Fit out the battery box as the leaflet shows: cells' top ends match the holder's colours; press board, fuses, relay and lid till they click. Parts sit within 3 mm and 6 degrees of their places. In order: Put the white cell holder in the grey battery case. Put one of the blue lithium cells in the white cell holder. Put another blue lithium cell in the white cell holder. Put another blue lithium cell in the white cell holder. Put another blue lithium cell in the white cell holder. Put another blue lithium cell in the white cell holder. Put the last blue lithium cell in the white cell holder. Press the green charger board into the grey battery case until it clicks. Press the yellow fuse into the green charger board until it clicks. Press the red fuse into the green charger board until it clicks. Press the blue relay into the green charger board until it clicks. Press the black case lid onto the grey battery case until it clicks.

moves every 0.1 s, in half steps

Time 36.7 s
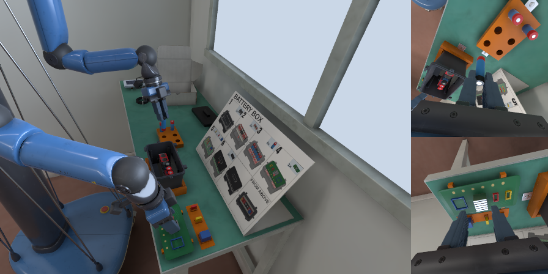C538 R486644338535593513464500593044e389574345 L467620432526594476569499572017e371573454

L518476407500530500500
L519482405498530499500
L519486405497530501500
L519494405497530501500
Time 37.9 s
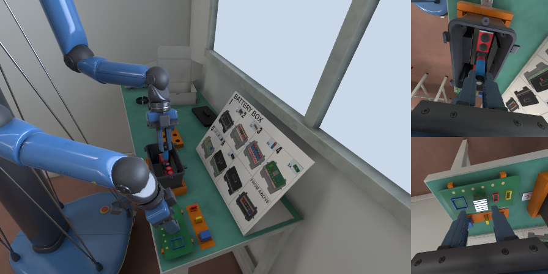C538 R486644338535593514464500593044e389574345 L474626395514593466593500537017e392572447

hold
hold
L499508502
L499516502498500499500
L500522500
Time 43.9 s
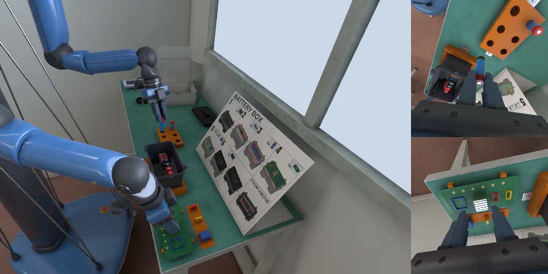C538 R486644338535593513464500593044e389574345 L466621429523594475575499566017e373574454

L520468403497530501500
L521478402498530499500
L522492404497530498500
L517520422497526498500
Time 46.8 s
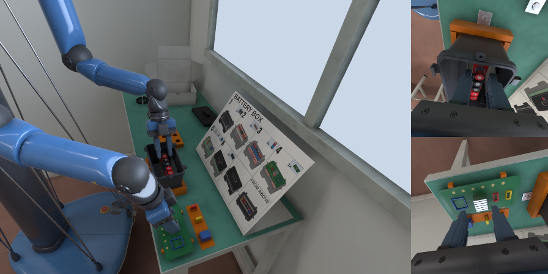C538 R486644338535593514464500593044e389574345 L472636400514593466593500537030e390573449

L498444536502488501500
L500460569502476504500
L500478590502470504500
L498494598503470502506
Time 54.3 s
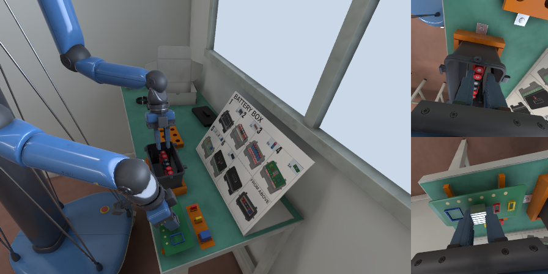C538 R486644340535593514463500593025e389574345 L470632406512595470592500539023e388573450

R496408516 L520460550505470503500
R490410538 L527482566505466503500
R485422558 L530496572505464503500
R482446577 L532504573505464503500
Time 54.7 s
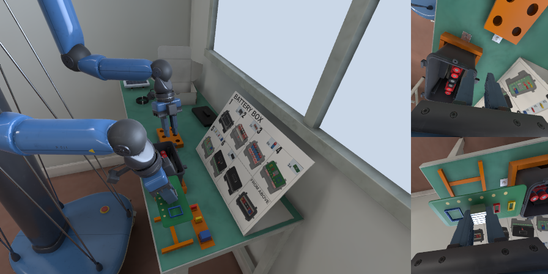C538 R484626349535593513463501593025e384574346 L476628421517596478578501562023e388573451

R477472590 L532508573505464503500
R474490598 L532510573504464500500
R473500600 L530510572504464500540
R473504600 L530508572504464500540
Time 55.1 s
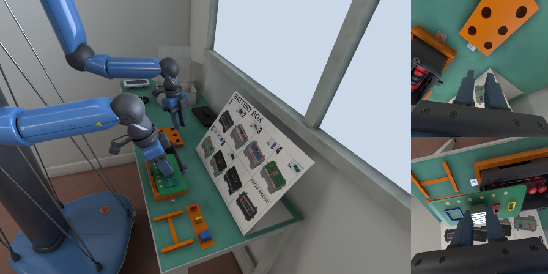C538 R478624371535593513463501593025e380574345 L484631437521597486558499581023e391573452

R475506596 L531508571504464498540
R478506588 L530510572504464498540
R481506574 L530510572504464498540
R487506552 L532508573503464495540
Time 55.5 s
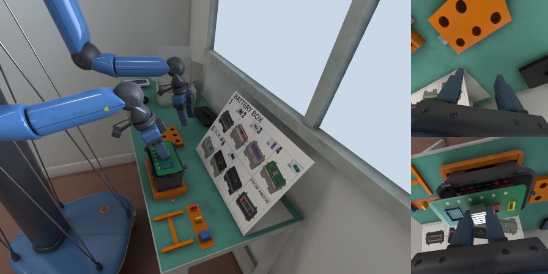C538 R473625389535593513463500593025e382574344 L491633453526597495533496594063e395572454

R491504532 L530508572501464494529
R495502513 L529508571500464496500
R498502503 L530506572501464494500
L530508572502464492500
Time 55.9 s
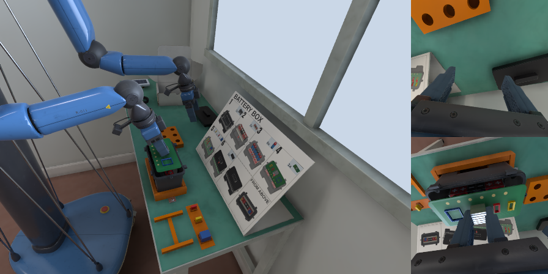C538 R473626392535593514463500593025e383574345 L498635470530595503505495600086e400571456

L530508572502466492500
L530508572499466493500
L532508573499464490500
L530508572499464490500
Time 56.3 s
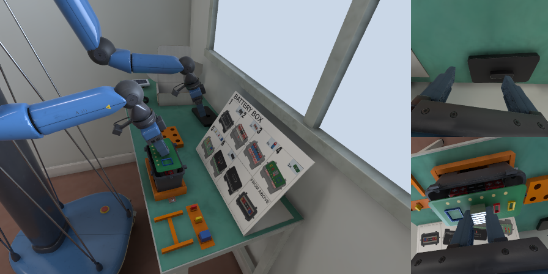C538 R473626392535593514463500593025e383574345 L505637486535593511478497597086e407569460

L530508570499466490500
L528508564499472490500
L523508557499478493500
L518506542500486496500
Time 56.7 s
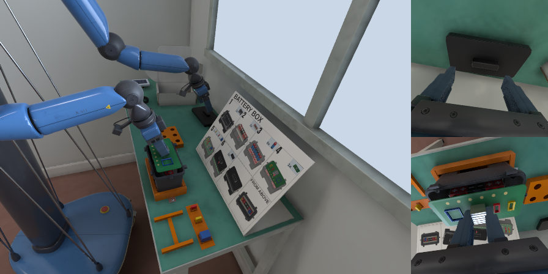C538 R473626392535593514463500593025e383574345 L511639500537591517459500591086e415565465

L512506527
L504504514
hold
hold
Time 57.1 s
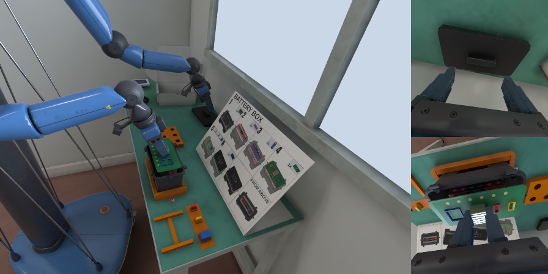C538 R473626392535593514463500593025e383574345 L512640502538591518458500591086e417564467

hold
R501516498
R501532498499500502500
R501534498
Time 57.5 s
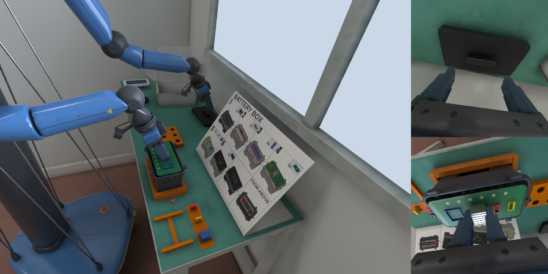C538 R473631392534593514463500593025e383574345 L512640502538591518458500591086e417564467

R500530500
R500524500
R500520500
R498532499
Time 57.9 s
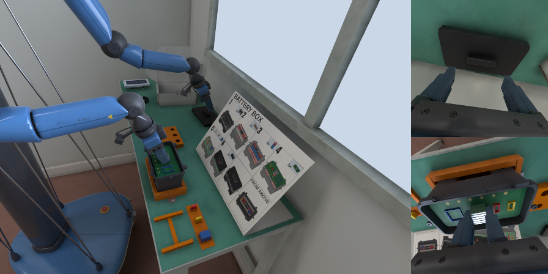C538 R473634392535593514463500593025e383574345 L511639502538591518458500591086e417564467

R498548499
R498526499
R499498497
R498492499
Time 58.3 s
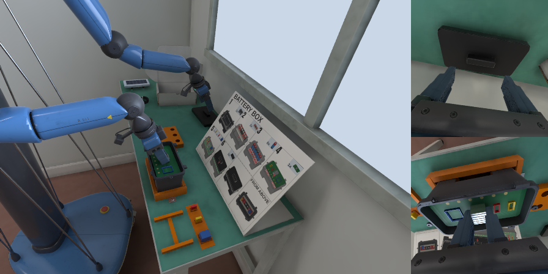C538 R473634392534593514463500593025e383574345 L512640502538591518458500591086e417564467

R500492500
hold
hold
hold
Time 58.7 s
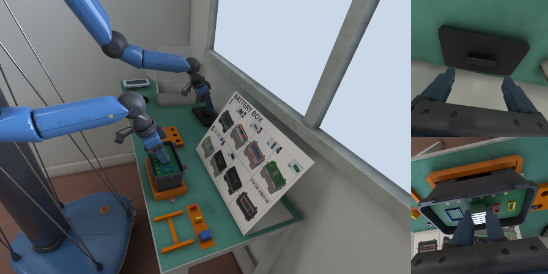C538 R473634392534593514463500593025e383574345 L512639502538591518458500591086e417564467

hold
R500500500
R500504500500500500510 L502500501
R499502502501500498509
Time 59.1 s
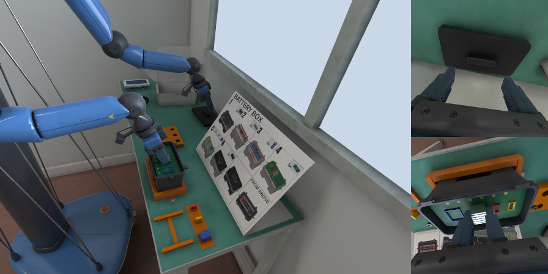C538 R473634392534593513463500593025e383574345 L512640502538591518458500591086e417564467

R497502501500500500500
hold
R500496500
R500480500
